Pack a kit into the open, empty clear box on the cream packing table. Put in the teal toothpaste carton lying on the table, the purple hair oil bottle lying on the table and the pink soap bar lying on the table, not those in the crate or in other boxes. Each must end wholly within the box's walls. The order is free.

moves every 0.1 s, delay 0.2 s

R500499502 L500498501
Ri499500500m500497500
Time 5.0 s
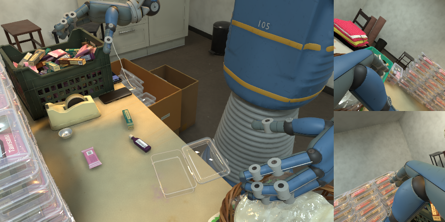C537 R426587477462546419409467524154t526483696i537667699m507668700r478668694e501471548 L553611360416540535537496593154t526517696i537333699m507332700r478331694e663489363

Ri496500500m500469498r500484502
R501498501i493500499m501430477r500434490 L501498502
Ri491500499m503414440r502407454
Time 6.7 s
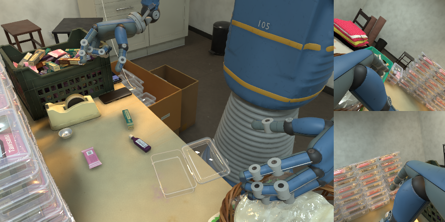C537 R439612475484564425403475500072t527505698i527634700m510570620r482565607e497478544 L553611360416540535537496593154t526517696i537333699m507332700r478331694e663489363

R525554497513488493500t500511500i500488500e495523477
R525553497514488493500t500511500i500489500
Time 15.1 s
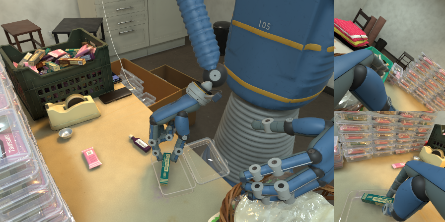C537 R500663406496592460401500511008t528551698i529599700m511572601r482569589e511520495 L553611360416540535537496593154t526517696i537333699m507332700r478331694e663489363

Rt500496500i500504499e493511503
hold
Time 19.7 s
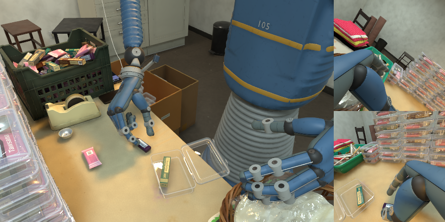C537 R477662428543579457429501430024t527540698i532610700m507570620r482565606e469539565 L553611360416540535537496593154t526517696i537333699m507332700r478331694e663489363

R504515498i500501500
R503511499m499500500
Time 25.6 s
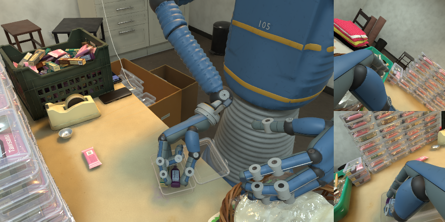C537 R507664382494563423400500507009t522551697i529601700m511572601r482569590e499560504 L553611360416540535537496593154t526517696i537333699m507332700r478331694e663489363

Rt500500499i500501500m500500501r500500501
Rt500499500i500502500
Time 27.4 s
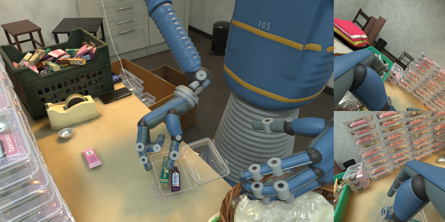C537 R491652388503569427400498494019t526543698i528607700m511569619r482565606e488545515 L553611360416540535537496593154t526517696i537333699m507332700r478331694e663489363

R442500524506487502500e483485533
R442501525507488502500e487486528
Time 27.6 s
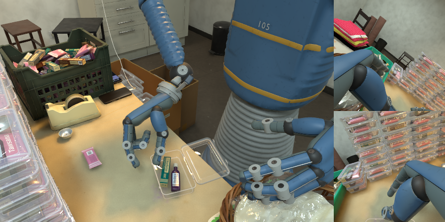C537 R481652392509572431401499485019t526543698i528607700m511570619r482565606e483540523 L553611360416540535537496593154t526517696i537333699m507332700r478331694e663489363

R441501525507488502500e491487521
R441501525507488502500
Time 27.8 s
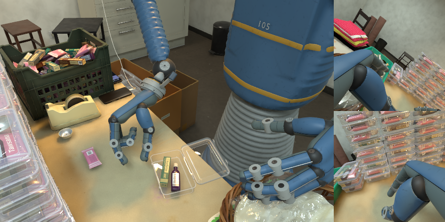C537 R471653396514575435403498476019t526543698i528607700m511570620r482565606e480537530 L553611360416540535537496593154t526517696i537333699m507332700r478331694e663489363

R442500524507488503500
R444500523506489503500
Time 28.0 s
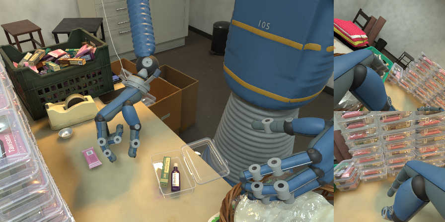C537 R461654401519578440405499468019t526543698i528607700m511570620r482565606e477534535 L553611360416540535537496593154t526517696i537333699m507332700r478331694e663489363

R446500522506489503500
R451500521506491503500
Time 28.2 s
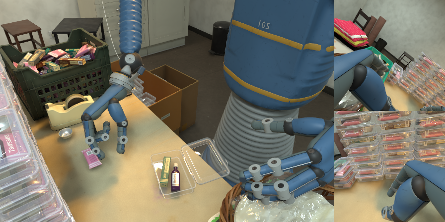C537 R451655405523580445408499460019t526543698i528607700m511570620r482565606e476532539 L553611360416540535537496593154t526517696i537333699m507332700r478331694e663489363

R458499517505492503500
R474499512
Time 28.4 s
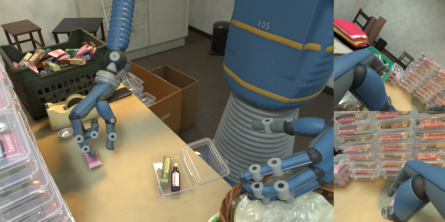C537 R441655409527582450412500453019t526543698i528607700m511570620r482565606e476532540 L553611360416540535537496593154t526517696i537333699m507332700r478331694e663489363

R488499507501499502500
hold
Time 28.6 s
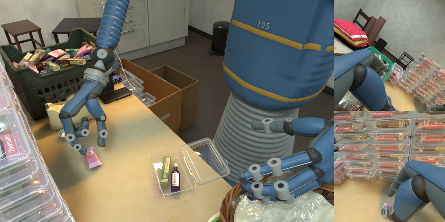C537 R434656412529584454414501448019t526543698i528607700m511570620r482565606e476532540 L553611360416540535537496593154t526517696i537333699m507332700r478331694e663489363

R501498501
hold
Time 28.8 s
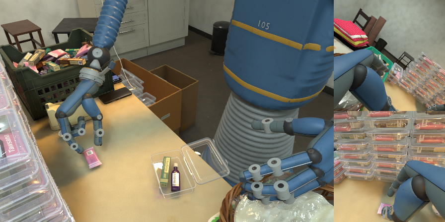C537 R432656413529584455415501448019t526543698i528607700m511570620r482565606e476532540 L553611360416540535537496593154t526517696i537333699m507332700r478331694e663489363

R500500501t500495500i499505500
R501506499t500491500i498509500
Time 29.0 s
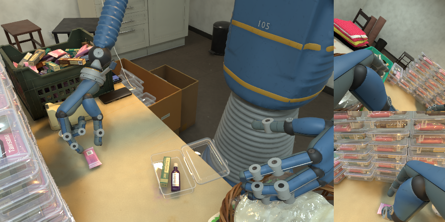C537 R432656413528585454414500448019t526543698i528607700m511570620r482565606e476532541 L553611360416540535537496593154t526517696i537333699m507332700r478331694e663489363

R503514497i499508500
R505521495
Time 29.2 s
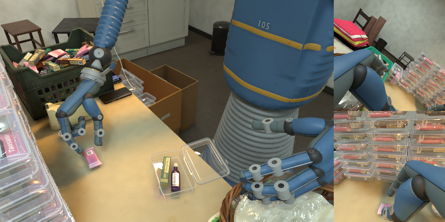C537 R432656413528585454414500448023t526540698i528609700m511570620r482565606e476532540 L553611360416540535537496593154t526517696i537333699m507332700r478331694e663489363

R505524495
R504522495
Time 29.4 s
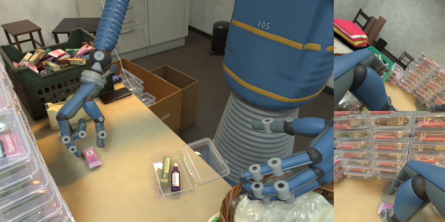C537 R433659412528585455415501448032t526535698i527615700m511570620r482565606e476534539 L553611360416540535537496593154t526517696i537333699m507332700r478331694e663489363

R504519496
R504515497
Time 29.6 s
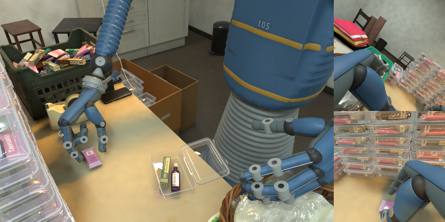C537 R433664410528585455415501448032t526534698i527615700m511570620r482565606e476538538 L553611360416540535537496593154t526517696i537333699m507332700r478331694e663489363

R503510498
R502505500
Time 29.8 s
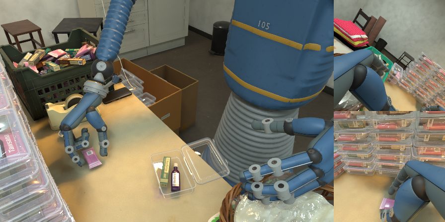C537 R434668409528585455415501448033t526534698i527615700m511570620r482565606e476542537 L553611360416540535537496593154t526517696i537333699m507332700r478331694e663489363

hold
R501501502
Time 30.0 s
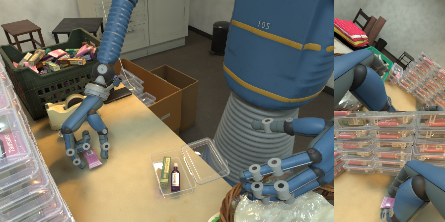C537 R434670409528585455415501448033t527534698i527615700m511570620r482565606e477545536 L553611360416540535537496593154t526517696i537333699m507332700r478331694e663489363

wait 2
Rt499509500i500492500
Rt499513500i501489500
Rt499513500i501488500
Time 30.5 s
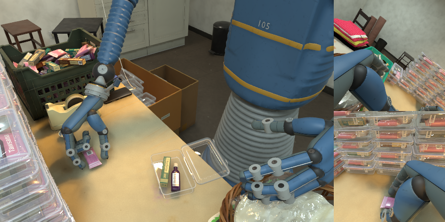C537 R434670409528585455414501448032t527534698i527615700m511570620r482565606e477545536 L553611360416540535537496593154t526517696i537333699m507332700r478331694e663489363

Rt499503499i500497499m500500499
Rt499507498i501493498m500500496r500500496
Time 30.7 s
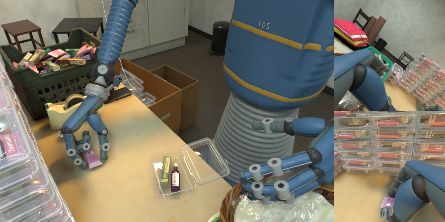C537 R435670409528585455414501448023t528540698i528609700m511570620r482565606e477545536 L553611360416540535537496593154t526517696i537333699m507332700r478331694e663489363

Rt500513497i502488497m500499495r500500495
R502494502t500514497i502488497m500499495r500500495
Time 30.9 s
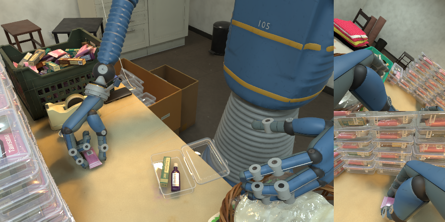C537 R435670409528585455414501448019t528543698i528606700m511570619r482565606e477545536 L553611360416540535537496593154t526517696i537333699m507332700r478331694e663489363

R504482501t499515497i501488497m500500495r500500495
R508466499i501487497m500500495r500501495
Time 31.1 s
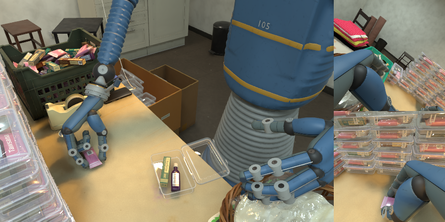C537 R435670409528585455414501448018t528543698i528605699m511570616r482565603e477545536 L553611360416540535537496593154t526517696i537333699m507332700r478331694e663489363

R512452497t501513497i501489497m500500495r500501496
R520446495500502500500t502514497i502487497m500500495r500501496
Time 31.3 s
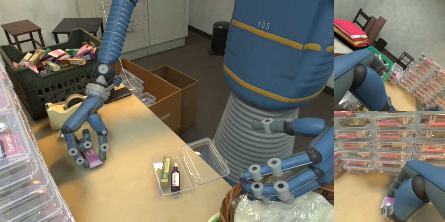C537 R435668409528585454414500448017t527544698i529605699m511569613r482565600e477544536 L553611360416540535537496593154t526517696i537333699m507332700r478331694e663489363

R529447492500504499500m500500495r500501496
R540455489500506499500m500500495r500501496
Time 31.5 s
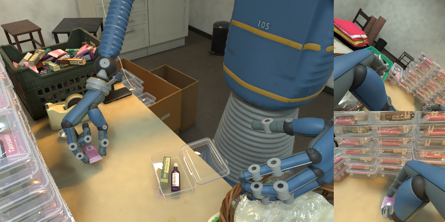C537 R437660408527584454414499449017t526545698i528605699m511569610r482566597e477536537 L553611360416540535537496593154t526517696i537333699m507332700r478331694e663489363

R549467486500509499500m500501496r500501497
R557479484500511499500m500501497r500502497e530466463
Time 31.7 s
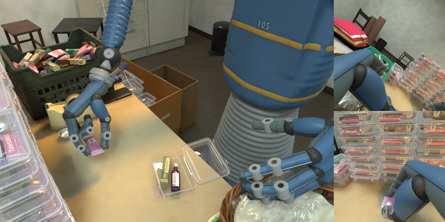C537 R441650406525584452413499452017t527545698i528605699m511570607r482566594e478526536 L553611360416540535537496593154t526517696i537333699m507332700r478331694e664489363

R561489483500513498500m500502498e532477458
R563494483499514498500
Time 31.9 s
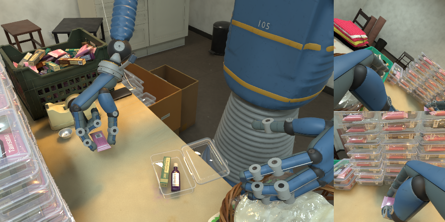C537 R449643403523583450410498457017t527545698i528605699m511570604r482567592e482516532 L553611360416540535537496593154t526517696i537333699m507332700r478331694e664489363

R564497483499515498500
R564497482499515499500
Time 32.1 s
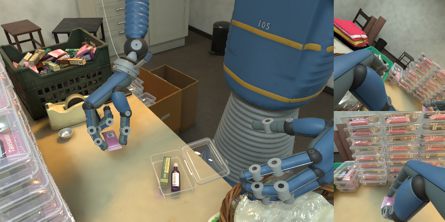C537 R460641400518583447406498465017t527545698i528605699m511571602r482568590e487511526 L553611360416540535537496593154t526517696i537333699m507332700r478331694e663489363

R564497482499514499500
R562497482499514499500
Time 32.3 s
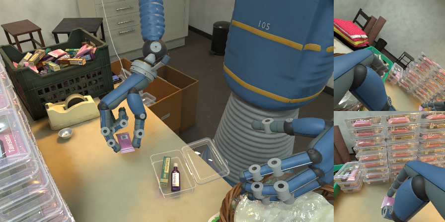C537 R471640396514582444403499475018t527545698i528605699m511572602r482569590e492509519 L553611360416540535537496593154t526517696i537333699m507332700r478331694e663489363

R560497483499513499500
R555497484499512499500e531514465
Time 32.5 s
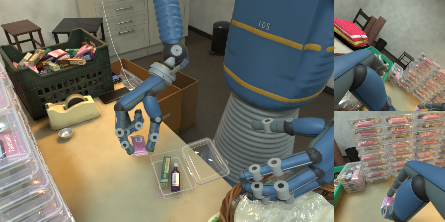C537 R482640392508581442401499485018t527545698i528605699m511572602r482569590e500507511 L553611360416540535537496593154t526517696i537333699m507332700r478331694e663489363

R549497485499511499500e518523474
R536498490499508499500e510523482
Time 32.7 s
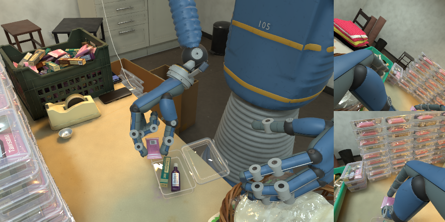C537 R493639389503581441400499494018t527545698i528605699m511572602r482569590e507507503 L553611360416540535537496593154t526517696i537333699m507332700r478331694e663489363

R519498495499504499500
hold
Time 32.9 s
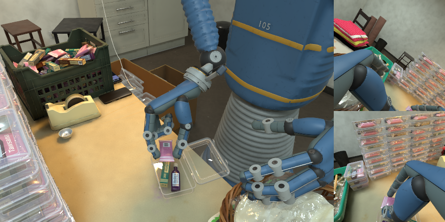C537 R502639386499580440400499501018t527545698i528605699m511572602r482569590e511510498 L553611360416540535537496593154t526517696i537333699m507332700r478331694e663489363

R500498501t503514497m500500499
Rt503512498i501489498
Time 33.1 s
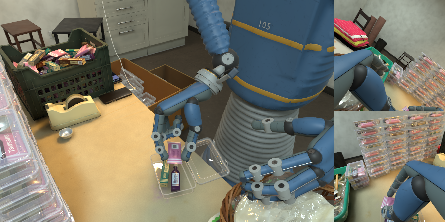C537 R507639384496580440400499506018t527545698i528605699m511572602r482569590e513512496 L553611360416540535537496593154t526517696i537333699m507332700r478331694e663489363

Rt502507499i500494499
R501507501t501505499i500495499e495517498
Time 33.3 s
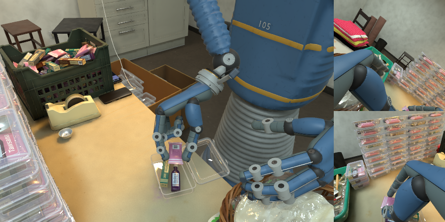C537 R506639384496580440400500506018t527545698i528605699m511572602r482569590e513513496 L553611360416540535537496593154t526517696i537333699m507332700r478331694e663489363

R501522500501500500500e490534497
R500537500502501499500t501506498i501494498e492545493
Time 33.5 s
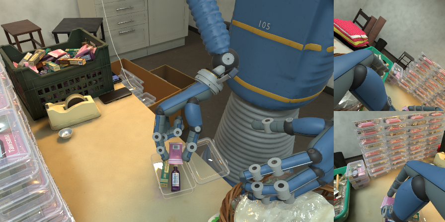C537 R506639384497580440400500505018t528545698i528606700m511572601r482569590e512513496 L553611360416540535537496593154t526517696i537333699m507332700r478331694e663489363

R500542499503501499500t501508498i501492498e497547490
R501540499t501510498i501491498e496548493
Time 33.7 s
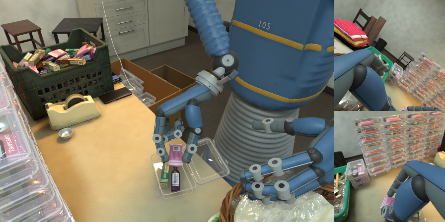C537 R507642384497580440400500505018t528544698i528606700m511572601r482569590e511516496 L553611360416540535537496593154t526517696i537333699m507332700r478331694e663489363

R503534499t500511498i501489498e495547496
R502527500t501512497i502488497e497539497
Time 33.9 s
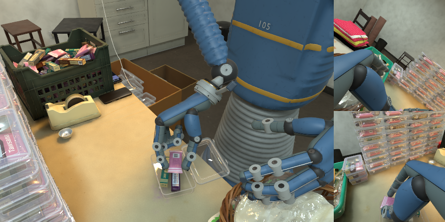C537 R506650384497582442400501506018t528544698i528605699m511572601r482569590e510524495 L553611360416540535537496593154t526517696i537333699m507332700r478331694e663489363

R502520500t501513497i502486497
R502512500
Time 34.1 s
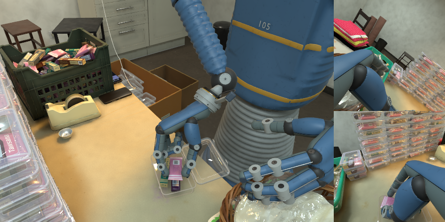C537 R507657383497582443400501506018t528545698i528606700m511572601r482569590e508532494 L553611360416540535537496593154t526517696i537333699m507332700r478331694e663489363

R502505501t501514497i502486497
hold
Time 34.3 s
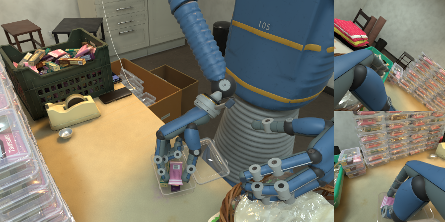C537 R507661383497582443400501506017t528545698i528605700m511572601r482569590e508537494 L553611360416540535537496593154t526517696i537333699m507332700r478331694e663489363

Rt500510498i501490498
R500498502500501500500t500506499i500494499
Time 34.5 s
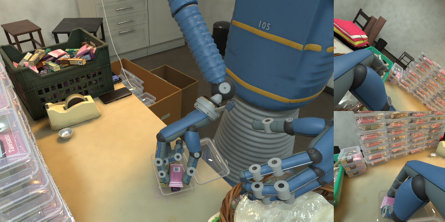C537 R507663383497582443400501506017t528545698i528605700m511572601r482569590e509538493 L553611360416540535537496593154t526517696i537333699m507332700r478331694e663489363

hold
hold
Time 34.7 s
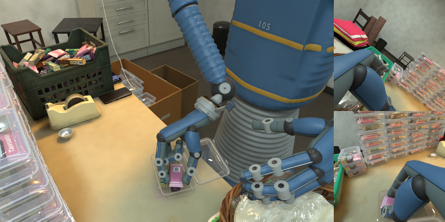C537 R507663383497582443400501506018t528545698i528605700m511572601r482569590e509538494 L553611360416540535537496593154t526517696i537333699m507332700r478331694e663489363

Ri501493498
hold
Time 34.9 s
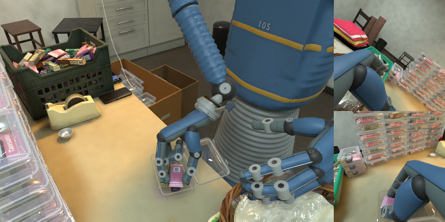C537 R507663383497582443400501507018t528545698i528606700m511572601r482569590e509538493 L553611360416540535537496593154t526517696i537333699m507332700r478331694e663489363

hold
R499498502
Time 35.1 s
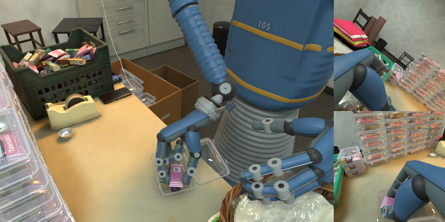C537 R507663383497582443400501507018t528544698i528605700m511572601r482569590e509538493 L553611360416540535537496593154t526517696i537333699m507332700r478331694e663489363

hold
hold
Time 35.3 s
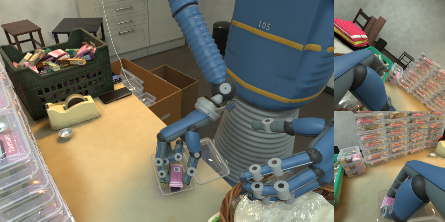C537 R507663383497582443400501507018t528544698i528605700m511572601r482569590e509538493 L553611360416540535537496593154t526517696i537333699m507332700r478331694e663489363

hold
Rt501505499i501496499
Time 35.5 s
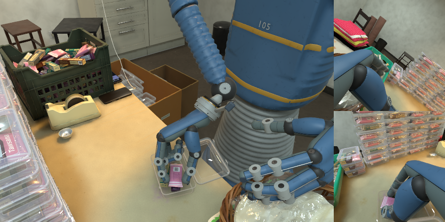C537 R507663383497582443400501507018t528544698i528605700m511572601r482569590e509538493 L553611360416540535537496593154t526517696i537333699m507332700r478331694e663489363

Rt500502500i500498500
Rt500499500i500501500
R501496501t500498500i500502500
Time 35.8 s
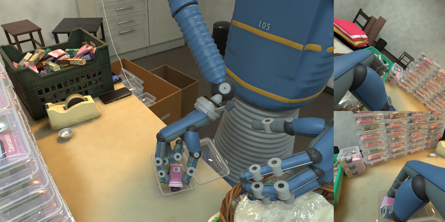C537 R507663383497582443400501507018t528544698i528605700m511572601r482569590e509538493 L553611360416540535537496593154t526517696i537333699m507332700r478331694e663489363

R501488501t500497500i500503500
R500478502t500496500i499504500
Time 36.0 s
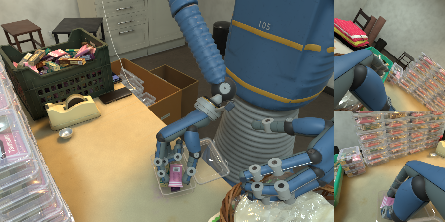C537 R507663383497582443400501507020t528544698i528606700m511572601r482569590e509538493 L553611360416540535537496593154t526517696i537333699m507332700r478331694e663489363

R500467505t499495500m500499508r500498507
R500461509t499497500m500499509r500496510
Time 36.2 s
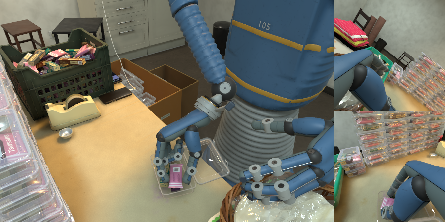C537 R507662383497582443400501507022t528542698i528608700m511572601r482569590e509538494 L553611360416540535537496593154t526517696i537333699m507332700r478331694e663489363

R500456519i500501500m499501511r500496511
R499456529501500500500m500500503r500499509
